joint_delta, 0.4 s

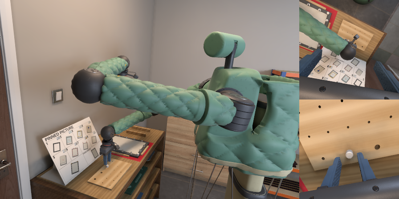R joints 56 34 -80 101 61 -86 76, 714 -85 64, 0 0 -100, 20 98 0, 34. L joints 100 21 -85 110 -79 95 -90, 634 -97 511, 0 0 -100, 0 100 0, 110. Torso joints 857. Base. Camera 317 983 794, 13 -96 -25, -99 -15 6

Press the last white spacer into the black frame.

R486497496486484520492500 B500500500
